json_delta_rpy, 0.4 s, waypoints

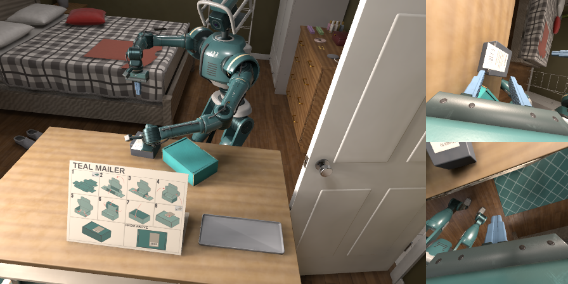R 477 -90 211, 0 0 -100, 78 -63 0, 0. L 557 258 158, -11 -73 -67, -45 -57 69, 53. Base. Camera 851 1276 973, -42 -67 -61, -87 49 7

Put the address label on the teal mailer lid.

{"right": {"position": {"x": 0.2, "y": -0.2, "z": -0.2}}, "left": {"position": {"x": 24.4, "y": -43.4, "z": -55.9}, "rotation": {"roll": -0.1, "pitch": -0.5, "yaw": -0.7}}, "base": {"forward": 0.0, "left": 0.1, "turn_left": 0.0}}
